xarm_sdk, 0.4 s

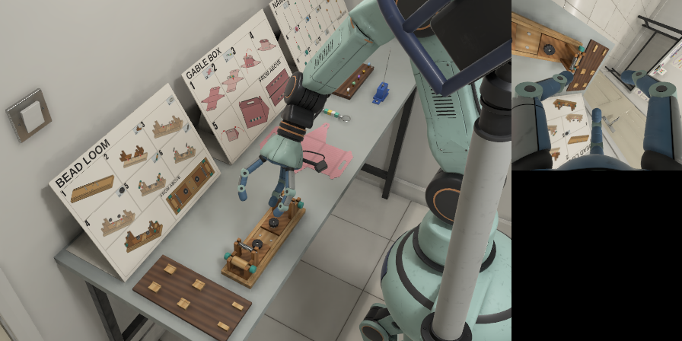R 342 139 213, 0 66 -75, -1 75 66, 80, tips 0 -47 147, 42 24 147, -41 24 146. Base. Camera -47 796 1070, 38 -60 -71, -85 -53 0
arm.set_servo_cartesian([342.1, 139.2, 212.6, 138.8, 0.1, -179.5])
arm.set_gripper_position(476)
arm.move_thumb(0.0, -47.4, 146.7)
arm.move_index(42.0, 24.0, 146.6)
arm.move_middle(-41.3, 23.8, 146.2)
base.move(0.0, 0.0, 0.0)

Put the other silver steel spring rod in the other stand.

arm.set_servo_cartesian([332.4, 129.9, 250.0, 138.6, -0.2, -179.2])
arm.set_gripper_position(478)
arm.move_thumb(0.0, -47.6, 147.1)
arm.move_index(41.6, 24.0, 146.0)
arm.move_middle(-41.5, 24.0, 146.3)
base.move(-0.2, -0.2, 0.0)
